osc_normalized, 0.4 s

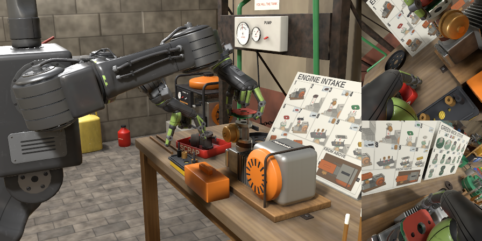R 571 16 195, 0 0 -100, 60 -80 0, 66, tips 16 6 124, 24 87 125, 6 86 125, -10 43 56, -22 42 51. L 445 150 98, 2 0 -100, -100 -3 -2, 96, tips 15 12 123, 23 -106 124, 7 -107 125, -10 -40 66, -21 -39 60. Base. Camera 6 -954 474, 35 90 -26, 93 -37 -4

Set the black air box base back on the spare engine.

[0.001, 0.004, -0.021, 0.000, 0.000, 0.000, -0.06, 0.000, 0.000, 0.000, 0.000, 0.000, 0.000, 0.000, 0.000, 0.000, 0.000, 0.000, 0.000, 0.000, 0.000, 0.000, 0.000, 0.000, 0.000, 0.000, 0.000, 0.000, -1.00, 0.000, 0.000, 0.000, 0.000, 0.000, 0.000, 0.000, 0.000, 0.000, 0.000, 0.000, 0.000, 0.000, 0.000, 0.000, 0.000, 0.000, 0.000]
